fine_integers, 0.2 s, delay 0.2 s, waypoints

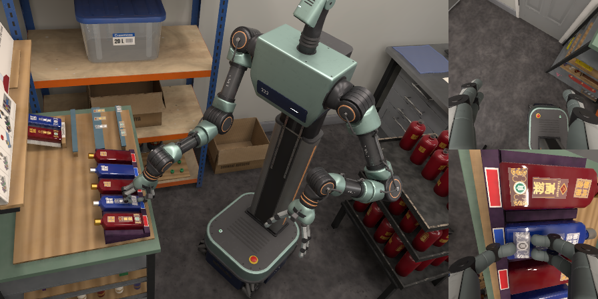R 630 -223 65, 37 -21 -91, 80 -43 42, 20, tips 0 -19 129, 12 19 130, -12 18 130. L 421 311 212, 43 0 -90, 0 -100 0, 126, tips 0 75 145, 12 -74 147, -12 -74 147. Base. Camera 1190 547 1331, -58 -41 -71, -67 73 13
63049,-22278,6500,23583,14082,2991,2035,0,-1875,12890,1151,1894,13005,-1152,1846,13019,42135,31078,21184,30612,47,6970,12610,0,7513,14545,1151,-7408,14654,-1152,-7408,14654,0,0,0

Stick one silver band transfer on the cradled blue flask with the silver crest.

62941,-22237,6747,23893,14271,2720,2358,0,-1986,12893,1152,1905,12997,-1152,2046,13019,42140,31067,21188,30680,34,6906,12610,0,7515,14544,1151,-7410,14652,-1151,-7410,14652,15,83,2
